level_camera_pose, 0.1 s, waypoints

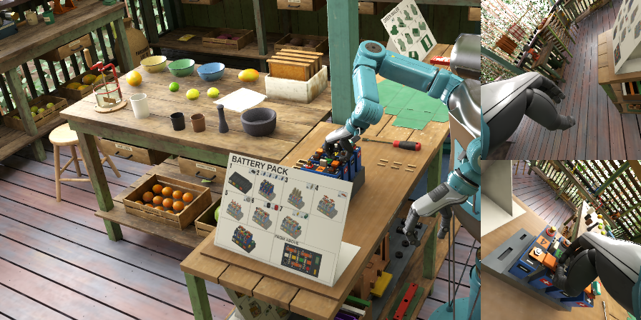R 197 1005 1610, 0 100 0, -79 0 62, 2, tips 15 34 107, 18 58 109, 7 45 63. L 312 841 996, 0 100 0, 99 0 13, 43, tips 15 -18 125, 21 -76 126, 5 -76 126. Base. Camera 2036, -6 51 86, 99 12 0
R549751652500600500421500562002t500500500i500500500m500500500 L578710499500600500599500513043t500500500i500500500m500500500 B500500500

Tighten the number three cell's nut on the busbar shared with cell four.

R550752653500600500427500569000t505519488i504481486 L578710499500600500599500512043
